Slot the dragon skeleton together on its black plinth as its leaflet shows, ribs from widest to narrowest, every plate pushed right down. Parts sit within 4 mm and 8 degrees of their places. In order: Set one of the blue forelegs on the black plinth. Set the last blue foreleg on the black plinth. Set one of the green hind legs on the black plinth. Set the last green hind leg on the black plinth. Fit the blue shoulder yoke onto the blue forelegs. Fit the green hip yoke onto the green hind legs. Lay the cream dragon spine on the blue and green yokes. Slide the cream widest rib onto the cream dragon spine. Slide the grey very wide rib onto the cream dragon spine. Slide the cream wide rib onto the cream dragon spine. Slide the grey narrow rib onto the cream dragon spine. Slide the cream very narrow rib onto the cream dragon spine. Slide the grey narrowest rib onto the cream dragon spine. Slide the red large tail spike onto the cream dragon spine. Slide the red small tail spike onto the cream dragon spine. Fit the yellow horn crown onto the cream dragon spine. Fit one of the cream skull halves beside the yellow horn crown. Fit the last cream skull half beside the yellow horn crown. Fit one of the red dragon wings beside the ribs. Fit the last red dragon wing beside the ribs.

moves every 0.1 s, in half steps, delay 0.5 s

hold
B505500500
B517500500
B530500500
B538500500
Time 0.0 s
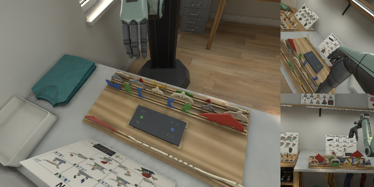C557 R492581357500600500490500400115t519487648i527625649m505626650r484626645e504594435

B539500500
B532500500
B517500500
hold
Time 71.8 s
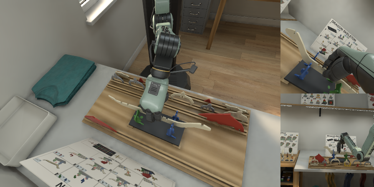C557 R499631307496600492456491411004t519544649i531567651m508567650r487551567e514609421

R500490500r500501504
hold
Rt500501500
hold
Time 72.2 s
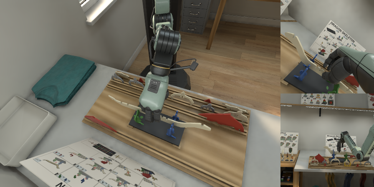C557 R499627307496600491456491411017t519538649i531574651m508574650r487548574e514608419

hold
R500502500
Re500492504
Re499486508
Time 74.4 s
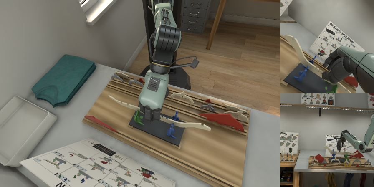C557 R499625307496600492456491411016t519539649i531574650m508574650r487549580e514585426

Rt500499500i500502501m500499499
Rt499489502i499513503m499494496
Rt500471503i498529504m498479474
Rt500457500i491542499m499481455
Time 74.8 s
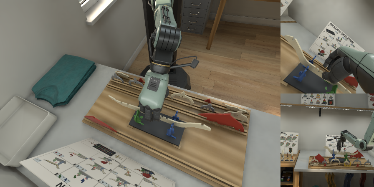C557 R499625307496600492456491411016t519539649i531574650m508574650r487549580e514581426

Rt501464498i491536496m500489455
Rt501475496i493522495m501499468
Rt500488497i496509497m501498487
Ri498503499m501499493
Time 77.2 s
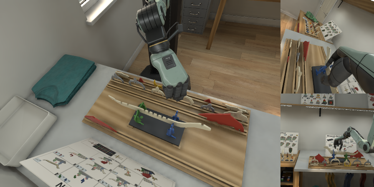C557 R517615323499599490545491411022t519527649i520584650m508552590r487549580e512584435

R522526522502474500500t500502500i500498500m500500499r500499500
R519532517502480500500t501505499i501495499m500500497r500500498
R515534513502488500500t500499500i500502500m500500501r500501500
R509534509502494500500m500500501
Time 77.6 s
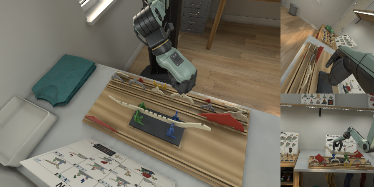C557 R524617329500599490575493434015t520532649i520578650m508552590r487549580e511584433

R504528502r500500502
R500518500
hold
hold
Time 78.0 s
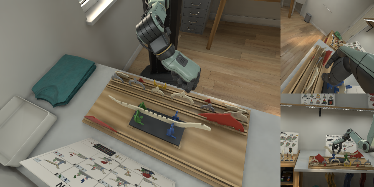C557 R529623333501600491586494449007t520537648i521573649m508552587r487548578e511584433

hold
R500506500
R500514500
R498520502
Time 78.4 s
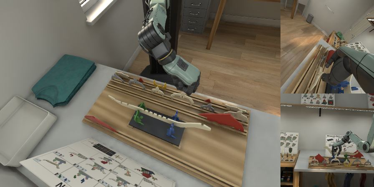C557 R529629334501600491587495451013t519533648i521578650m508552589r487548580e511584434

R498522502
R500524500
R500522500498498502500t500501500i500499500
R500514500t500504500i500496500
R500508500500500500500
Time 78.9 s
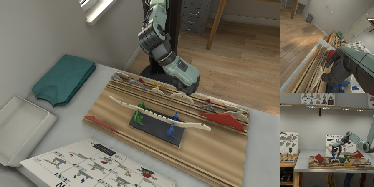C557 R529630334501600491587495451013t519533648i521578650m508552589r487548580e511584434

Rt500504500i500496500
Rt500503500i501496500
R500500500t500503500i501496500
Rt500503500i501496500
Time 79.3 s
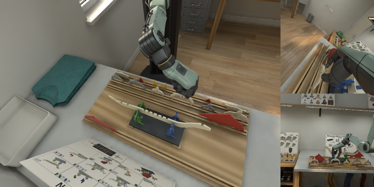C557 R529635334501600491587495451013t519533648i521578650m508552589r487548580e511584435

Rt500503500i500496500
Rt500499500i499500500
Rt500503499i500496499m500500499r500500499
Rt500507498i501493497m500500496r500500496
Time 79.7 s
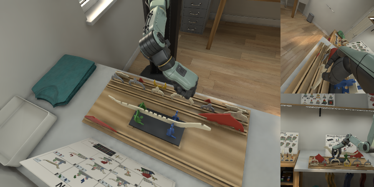C557 R529636334501600491587495451006t520538648i521573650m508552589r487548580e511584435

R500498500t500508498i501492497
R500490500t501509498i501492498m500500496r500500496
R500480500i501493498m500500496r500500497
R500466500m500500496r500500497
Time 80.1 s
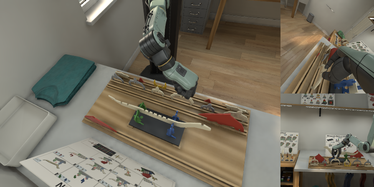C557 R529636334501600491587495451003t520539649i521571650m508552589r487548580e511584435

R500456500m500500496r500500497
R500452500m500500496r500501497
R500452500
R500452498500502500500m500500497r500501497
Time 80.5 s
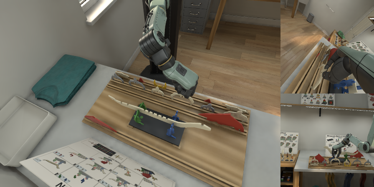C557 R529635334501600491587495451001t519541648i521570650m508553585r487548575e511584435

R498450498500504500500
R496444496502512500500m500501497r500501497
R495440490502524500500
R491442483500538500500
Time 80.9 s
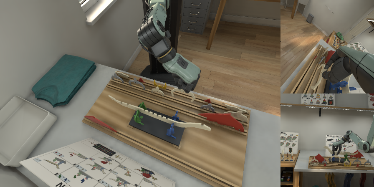C557 R529625334501600491587495451001t519541648i522570650m508553580r487549571e511584434

R486444479500548500500r500501499
R482450471500554500500
R477456464500558500500
R473464458498558500500
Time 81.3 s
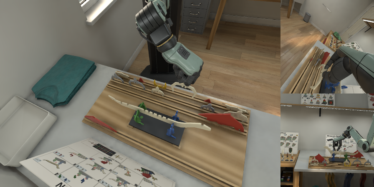C557 R528613333500600491583495445002t519541648i522570650m508554576r487550568e511583432

R470472452498558502500
R468484449500560502500
R466496447500560502500
R468506447498558502500
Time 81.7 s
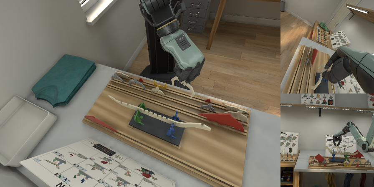C557 R525601328497600492557495418002t519541648i522570650m508554576r487551567e512583432

R468518449498558502500
R471532456500556502500
R475542460500552504500
R482552471500544504500
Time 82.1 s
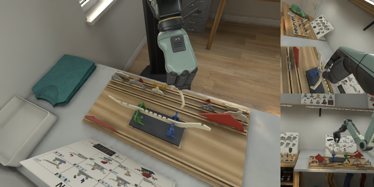C557 R518596317494600494515495401002t519541648i522570650m508554576r487551567e514581427

R488556479498532502500
R493558489498518502500
R496554496500508502500
R498542500
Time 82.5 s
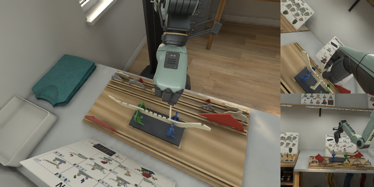C557 R511601307492600498471496404002t519541648i521570650m508554576r487551567e517578419

R500526500
R500514500
hold
hold
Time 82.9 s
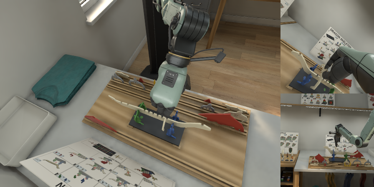C557 R508613303491600499452495412002t519541648i521570650m508554576r487551567e519577416

hold
R498500500500502498500
R498504500500504498500
R498508502
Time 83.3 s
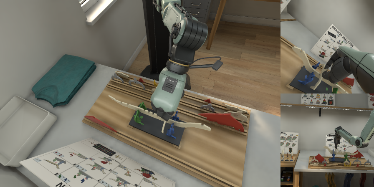C557 R508618303490600499452495413002t519541648i521570650m508554576r487551567e519577416

R500510502
R500510500
R500510500
R500510500
R500512500
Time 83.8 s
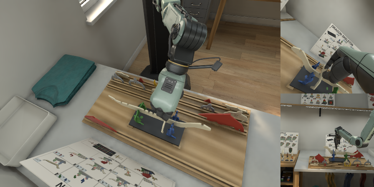C557 R508619303491600499450495413002t519541648i521570650m508554576r487551567e519577416

R500512500
R500510500
R500510500
R500510500
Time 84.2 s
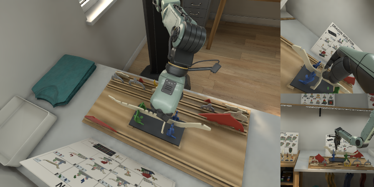C557 R508621303491600500450495413002t519541648i521570650m508554576r487551567e519577417

R500510500
R500512500
R500512500
R500510500
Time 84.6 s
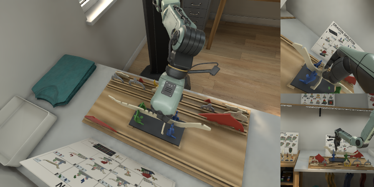C557 R508624303491600500450495413002t519541648i521570650m508554576r487551567e519577417

R500508500
hold
hold
hold
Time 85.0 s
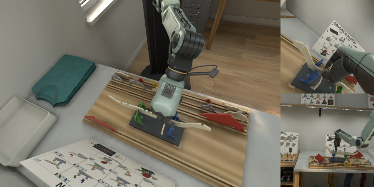C557 R508626303491600500450495413002t519541648i521570650m508554576r487551567e519577417

R500500500t501504499i501496499
Rt501500500i500499500
Rt500499500i500501500
hold
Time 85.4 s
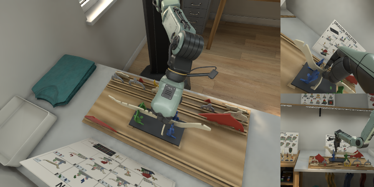C557 R508627303491600499450495413002t519541648i521570650m508554576r487551567e519577417

Rt500499500i500501500
R500500500t500499500i500501500
Rt500495500i499506500m500500501r500500501
Rt500494500i499507500m500500502r500498506
Rt500496500m500499508r500497509
Rm500499505r500498509
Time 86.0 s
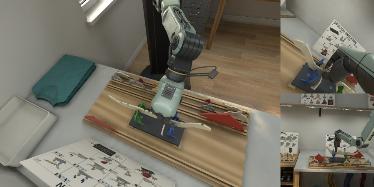C557 R508627303491600499450495413004t519539648i521571650m508554576r487551567e519577417

R500496500m499499509r500499506
R500488500r500500504
R500478502m500500506
R498464504
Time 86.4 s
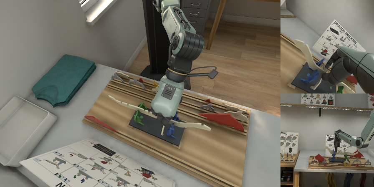C557 R508627303491600500450495413012t519534649i521577650m508554577r487550570e519577417

R493458512500496498500m500500502
R484460529500488498500
R472468548502476500500
R465478560502464500500
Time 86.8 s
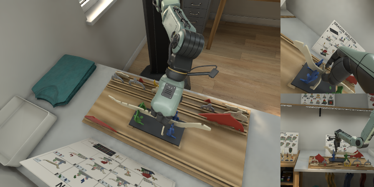C557 R508625303491600499450495413013t519534649i521579650m508552587r487548579e519577417

R463490563500456500500
R463496561500450500500
R463500561500446500500
R463504561500446498500
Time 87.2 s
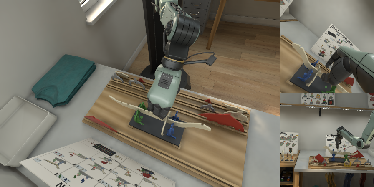C557 R506617307492600499456495410013t519534649i521579650m508552589r487548579e517579420

R463508561500446498500
R463510561502444500500
R463510561502442500500
R461514563502442498500
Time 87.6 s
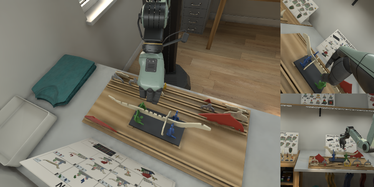C557 R498614321492600496490495401013t519534649i521579650m508552589r487548579e512584434

R461518563502444498500
R463520561502444498500
R463522561502444498500
R463526559502450500500
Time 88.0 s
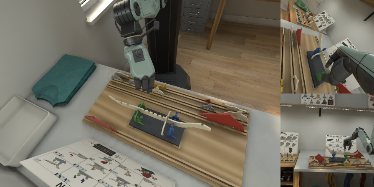C557 R490616335494600493532495405013t519534649i521579650m508552589r487548579e508586442

R466532556502458500500
R473536544504470500500
R482536531504482500500
R491530515
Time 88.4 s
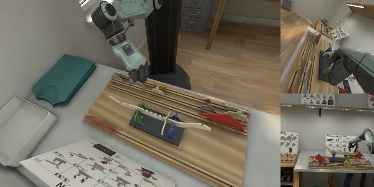C557 R482620348498600490569494428013t519534649i521579650m508552589r487548579e503586443

R498522506502498500500
hold
hold
hold
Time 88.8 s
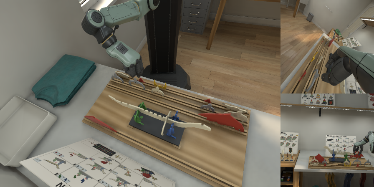C557 R475626359501600490586494449013t519534649i521579650m508552589r487548579e499585442

R498506500
R498514500
R498520500
R500522500
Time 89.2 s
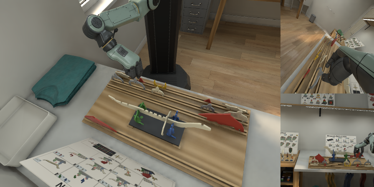C557 R475630361501600491587495451013t519534649i521579650m508552589r487548579e498585443

R500522500
R500522500t500501500i500498500
R500514500t500505500i500495500
R500508500i500495500
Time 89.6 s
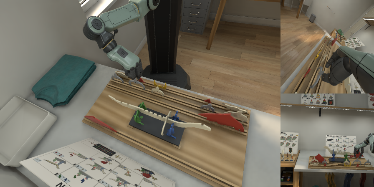C557 R474632361501600491587495451013t519534649i521579650m508552589r487548579e498585443

R500504500t500504500i500494500
Rt500504500i501494500
Rt500504500i501494500
Rt500504500
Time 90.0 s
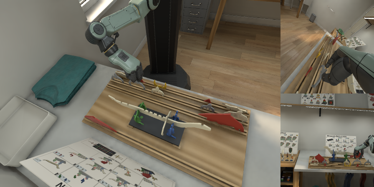C557 R474637361501600491587495451012t519534649i521578650m508552589r487548579e498585443

Rt500502499i500496498
Rt501505498i501493497m500500497r500500498
Rt501508497i502491496m500500496r500500496
Ri501492498
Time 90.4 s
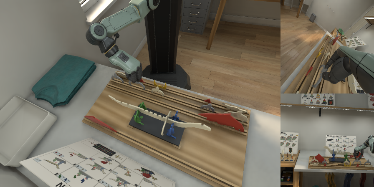C557 R474638361501600491587495451003t519539649i521571651m508552589r487548579e499585443

R500498500m500500496r500500496
R500490500m500500496r500500497
R500478500m500500496r500500497
R502460498500504500500m500500496r500501497
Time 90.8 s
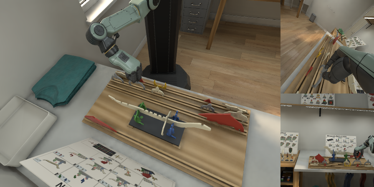C557 R474638361501600491587495451002t520540648i522569650m508552588r487549578e499585443

R502446494500508500500
R509434485500516500500m500500496r500501497
R516430471500528500500
R523434458502542500500m500501497r500501497
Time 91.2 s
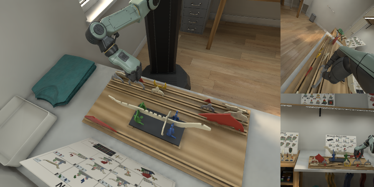C557 R474636361501600491587495451001t520540648i521569650m508552583r487549573e499585443

R528442450502552498500
R532450442500558498500
R535458436498560500500m500501499r500501499
R535464434498560502500
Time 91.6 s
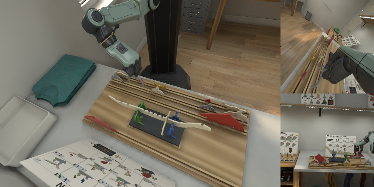C557 R475623358500600491582495443001t520540648i521569650m508553578r487550570e499585443

R537470433498560502500
R537476431498558502500
R537482429498558502500
R537490429498558500500
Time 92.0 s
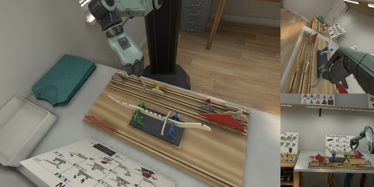C557 R482611346497600493552496415002t520540648i521569650m508554576r487551568e503585443

R538494427498558502500
R538502427500554502500
R538508427500550502500
R535522430500540502500
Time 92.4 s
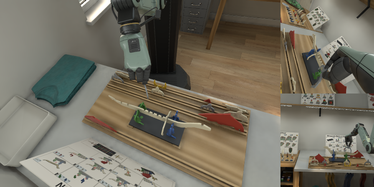C557 R490605332494600496509496401002t520540648i521569650m508554576r487551567e507585439

R533538440500528502500
R521550461500514502500
R507554484
R502546498498500500500
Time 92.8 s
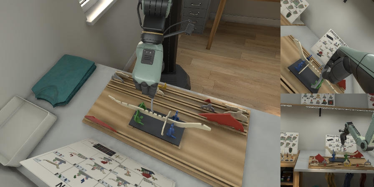C557 R498604316493600499467496406002t520540648i521569650m508554576r487551567e512582428

R500532502
R500518502
hold
hold
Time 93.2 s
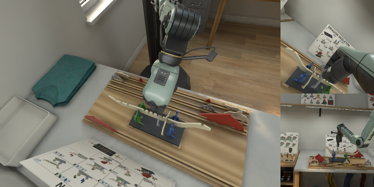C557 R504613305492600501451497413002t520540648i521569650m508554576r487551567e517577417

hold
R498502502
R498504502496500502500
R500506502494500504500
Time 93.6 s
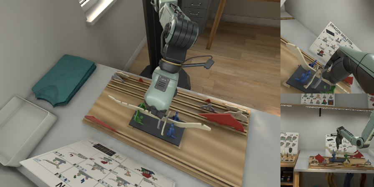C557 R504619305492600500451496413002t520540648i521569650m508554576r487551567e517578418

R502508502
R500510500498500502500
R498512500
R500512500
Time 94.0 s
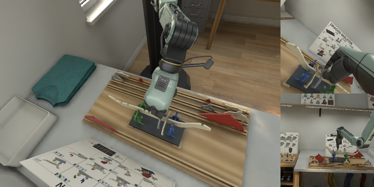C557 R503619305492600500451495413002t520540648i521569650m508554576r487551567e517578418

R500512500
R500510500
R500510500
R500510500
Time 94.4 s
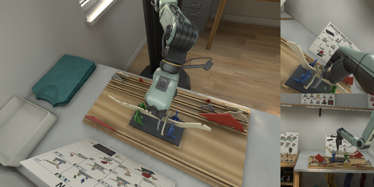C557 R503621305490599497451492413002t520540648i521569650m508554576r487551567e517579420

R500510502
R500510502
R500510500
R500510500
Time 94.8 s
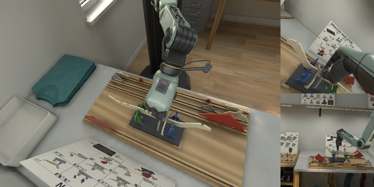C557 R503623305490599497451492413002t520540648i521569650m508554576r487551567e517579421

R500510500
R500510500
hold
hold
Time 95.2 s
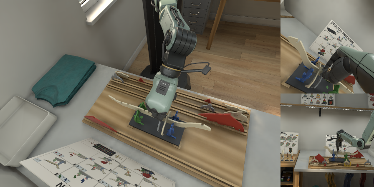C557 R503626305490599497451492413002t520540648i521569650m508554576r487551567e517579421

hold
Rt501505499i501494498
R500502500t500501500i500499500
Rt500499500i500501500
